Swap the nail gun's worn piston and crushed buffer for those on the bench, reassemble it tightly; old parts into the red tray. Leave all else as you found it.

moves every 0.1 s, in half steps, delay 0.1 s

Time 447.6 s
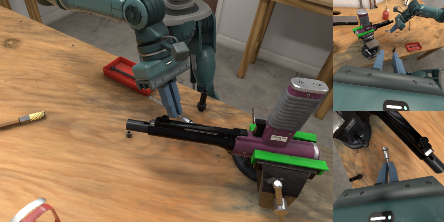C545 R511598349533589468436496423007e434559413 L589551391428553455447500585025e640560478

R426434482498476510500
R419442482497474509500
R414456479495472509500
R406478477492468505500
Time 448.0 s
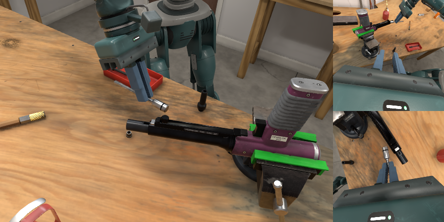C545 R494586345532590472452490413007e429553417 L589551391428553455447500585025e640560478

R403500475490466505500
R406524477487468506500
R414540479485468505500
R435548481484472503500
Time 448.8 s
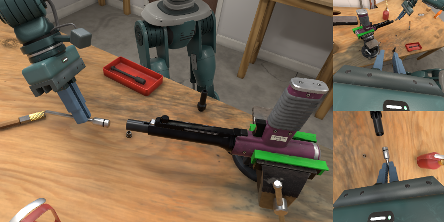C545 R471596337539587471486474404007e423550423 L589551391428553455447500585025e640560478

hold
hold
hold
hold
R514500503499500502500
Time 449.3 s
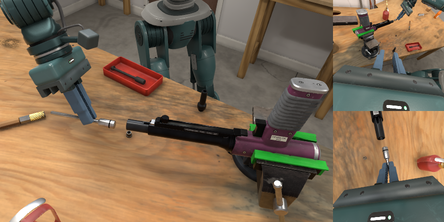C545 R473596337539587471486474404007e423550423 L589551391428553455447500585025e640560478

R525500507501502503500
R526500505
R517500500500500500500
R511500498
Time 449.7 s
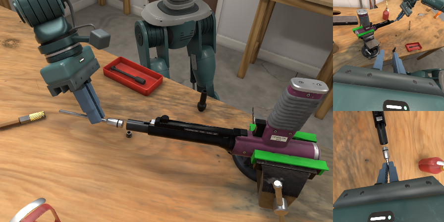C545 R477596337538588471486474404007e424551422 L589551391428553455447500585025e640560478

R509498499
R507498498
R507498498
R507498498
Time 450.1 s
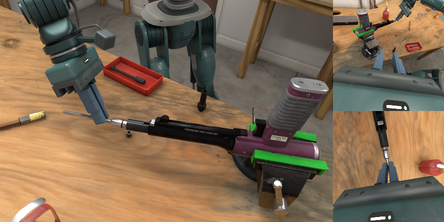C545 R479596337538588471486474404007e425552421 L589551391428553455447500585025e640560478

R509498499
R511498500
R509498499
R509496499
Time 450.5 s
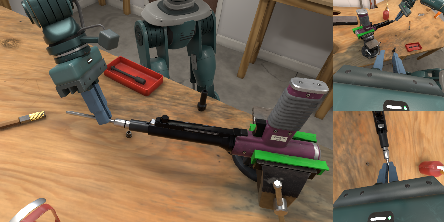C545 R480596337538588471486474404007e425553420 L589551391428553455447500585025e640560478

R507496498
R506498500
R506498500
R509496499
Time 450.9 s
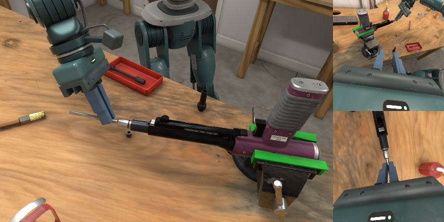C545 R482595337538588471486474404007e426553420 L589551391428553455447500585025e640560478

R509498499
R511502498498500493500
R511506498498500489500
R511506500500500489500
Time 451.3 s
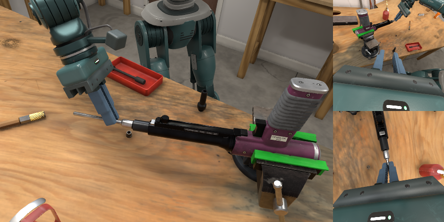C545 R484596336542586470484474405007e426554420 L589551391428553455447500585025e640560478

R511502500498500493500
hold
hold
R500500500
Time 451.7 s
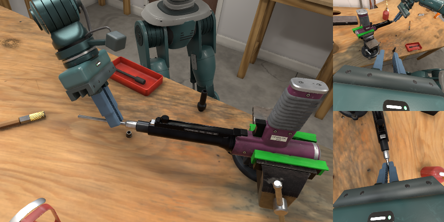C545 R485596336544584469484474405007e426554420 L589551391428553455447500585025e640560478

hold
hold
R504500499
R509500499
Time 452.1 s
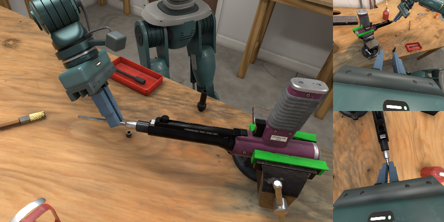C545 R486596336544585469484474405007e426554420 L589551391428553455447500585025e640560478

R513500498
R513500498
R511500498
R513500498
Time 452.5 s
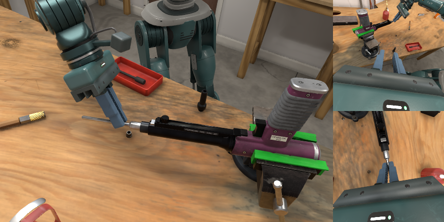C545 R488596336544585469484474405007e428555419 L589551391428553455447500585025e640560478

R515500499
R513500498
R513500500
R513500500
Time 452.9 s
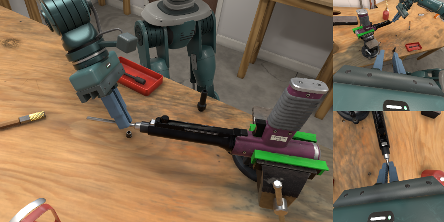C545 R490596335543585469484474405007e429556417 L589551391428553455447500585025e640560478

R513500498
R513500498
R511500498
R513500498
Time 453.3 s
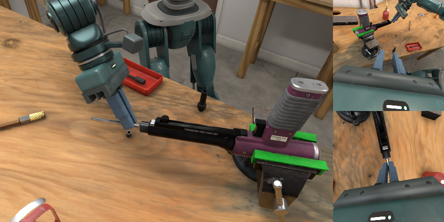C545 R493596335544584469484474405007e430556416 L589551391428553455447500585025e640560478

R511500498
R513500500
hold
hold
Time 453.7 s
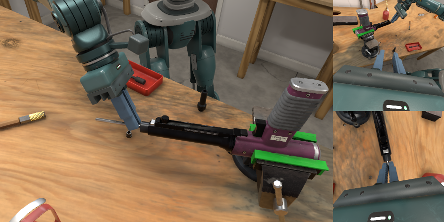C545 R494596334543585469483474405007e431557416 L589551391428553455447500585025e640560478

hold
R504500501502498501514
hold
hold
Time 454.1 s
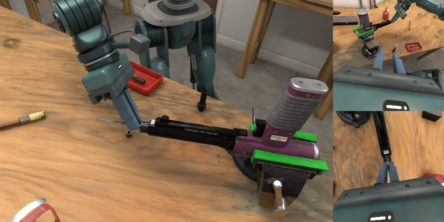C545 R495596335543585470484474405017e432557415 L589551391428553455447500585025e640560478

hold
R497492501
R493474508
R483468517498512499500
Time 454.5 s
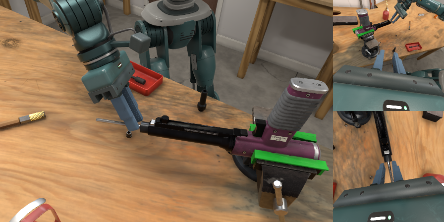C545 R494592336543585469484474405021e431556416 L589551391428553455447500585025e640560478

R477480528496530501500
R474506535493546502507
R475534540491558497500
R477552545490560488509
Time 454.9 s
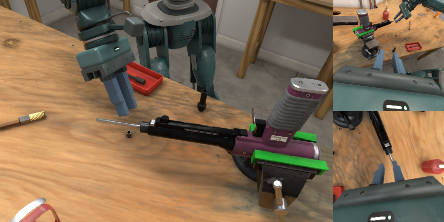C545 R489595342532583454456470416028e422550424 L589551391428553455447500585025e640560478

R482558551490554475500
R484560556493544466505
R486560557500534460500
R489554549509524458500
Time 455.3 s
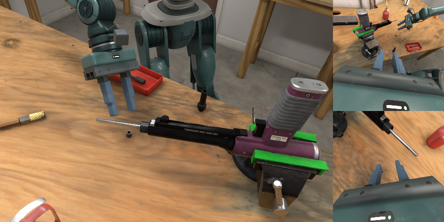C545 R485609356533573440423484438038e415540434 L589551391428553455447500585025e640560478

R492540540513514464500
R495526526511508476500
R500512513504504489500
R499504504501500496503
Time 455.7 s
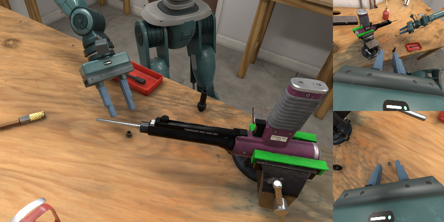C545 R485613360540571442418499442038e414537436 L589551391428553455447500585025e640560478

R500500500
hold
hold
hold
hold
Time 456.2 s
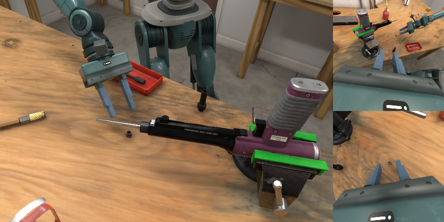C545 R485613360541571443419500442041e414536436 L589551391428553455447500585025e640560478

hold
hold
R501502498
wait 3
R507518492500500500491
R512536483500500500485
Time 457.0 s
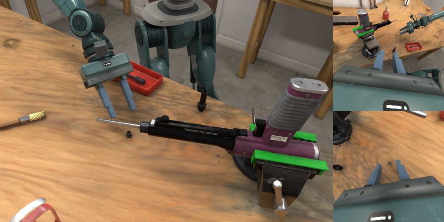C545 R485615359541571443419500442041e415538435 L589551391428553455447500585025e640560478

R516546480
R515544482500502500494
R512534485
R509524488
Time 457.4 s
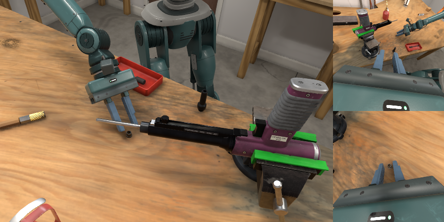C545 R489624355541571442418500442025e417546430 L589551391428553455447500585025e640560478

R505514493
hold
hold
R500498500500500500482
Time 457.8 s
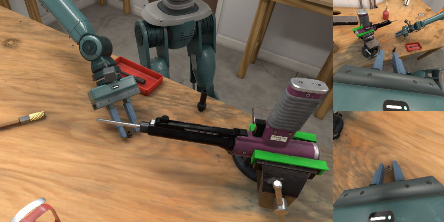C545 R489625355541571442418500442025e418548429 L589551391428553455447500585025e640560478

hold
hold
hold
hold
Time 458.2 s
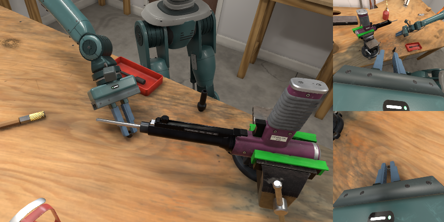C545 R489625355541571442418500442011e418548429 L589551391428553455447500585025e640560478

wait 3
R497480503
R494456504
R489438502501506498500
R479434493506518494500
R461446467516542486500
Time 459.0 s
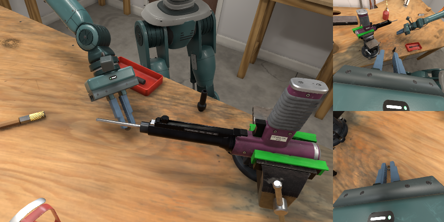C545 R487616355539571441416501445011e416541433 L589551391428553455447500585025e640560478

R446468444525564479500
R440480436530576470500
R443486441532578465500
R448486449535578462500
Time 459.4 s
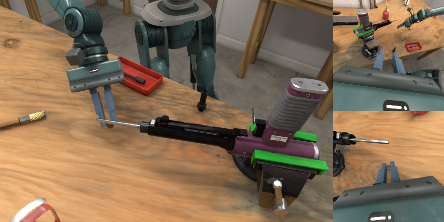C545 R474608342523578442404527499011e417544431 L589551391428553455447500585025e640560478

R456486458536574460500
R463486467537570456500
R469486474539566452500
R477486481541562451500
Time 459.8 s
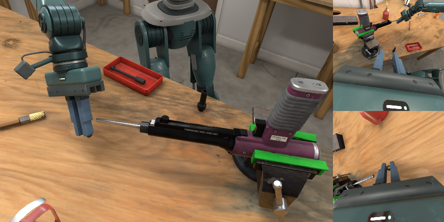C545 R467606335521585452426546550011e420548427 L589551391428553455447500585025e640560478

R486486484539556450500
R493486489539550450500
R497484490540544449500e519508477
R502486494540538449500e521508476
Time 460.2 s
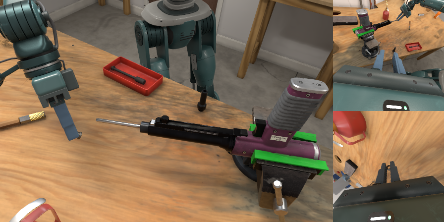C545 R464603332537587468471544585011e424551422 L589551391428553455447500585025e640560478

R505482493537534450500e523516478
R506486496537530452500
R506486496533526455500
R506488496526518465500
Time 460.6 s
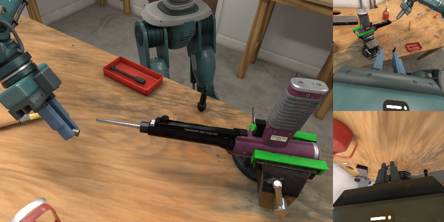C545 R465599331561576479507521598011e429555417 L589551391428553455447500585025e640560478

R505490498517512476500
R503494499509506488500
R500498500
hold
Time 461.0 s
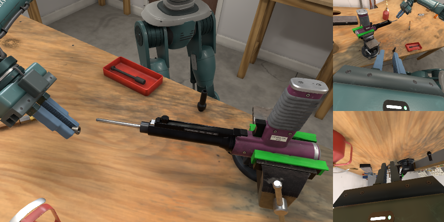C545 R466597330571568482517508598011e431556415 L589551391428553455447500585025e640560478

hold
R500500500500500500500
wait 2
R505502515
R512502532
R514500537
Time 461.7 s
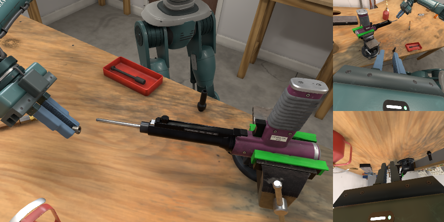C545 R467598332571568482516508598011e427555419 L589551391428553455447500585025e640560478

R517500534
R518502521
R516500508
R515500499
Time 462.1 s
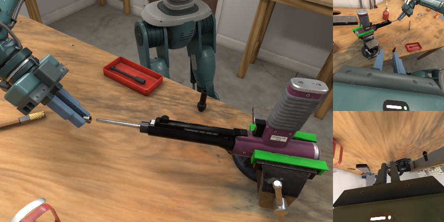C545 R470598339571568482517508598011e423552423 L589551391428553455447500585025e640560478

R516500497
R518500496
R520498497
R532498494
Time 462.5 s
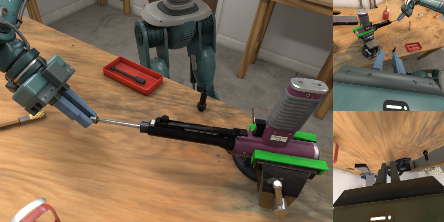C545 R474598338571568482516508598011e424553422 L589551391428553455447500585025e640560478

R543498492501500503500
R550500491
R552500491501500503500
R551500493501500504500
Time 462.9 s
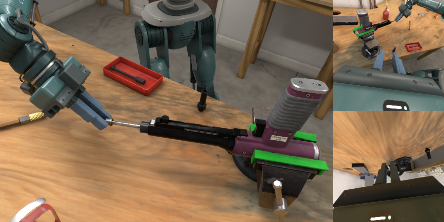C545 R484597336570570483516508598011e428556419 L589551391428553455447500585025e640560478

R548500492
R540500495501500504500
R527500495502500507500
R513500498
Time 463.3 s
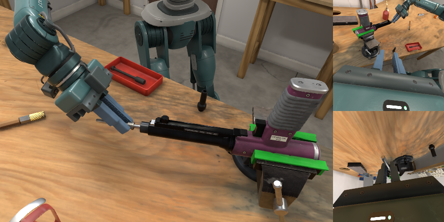C545 R492597335567572483516508598011e431557415 L589551391428553455447500585025e640560478

R504500499
hold
hold
hold
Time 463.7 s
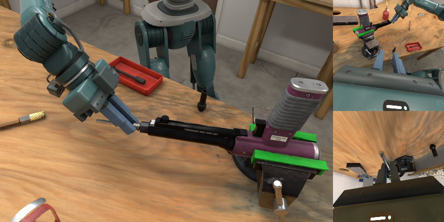C545 R493597335566573484516508598011e432557415 L589551391428553455447500585025e640560478

hold
hold
R503500499
hold
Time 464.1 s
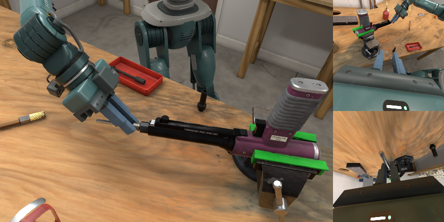C545 R493597335566573484516508598011e432557415 L589551391428553455447500585025e640560478

R500498500
R500498500
hold
hold
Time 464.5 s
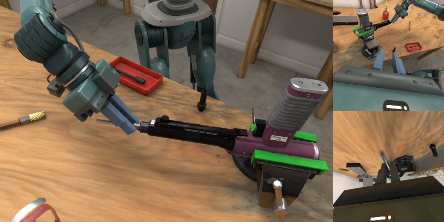C545 R494597334566573484516508598011e432557415 L589551391428553455447500585025e640560478

R502498501
hold
R502496501
hold
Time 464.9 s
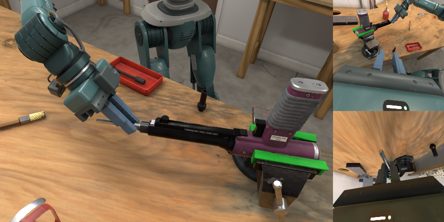C545 R494597335566573484516508598011e432557415 L589551391428553455447500585025e640560478

hold
R501496498
hold
R502498501499500497500
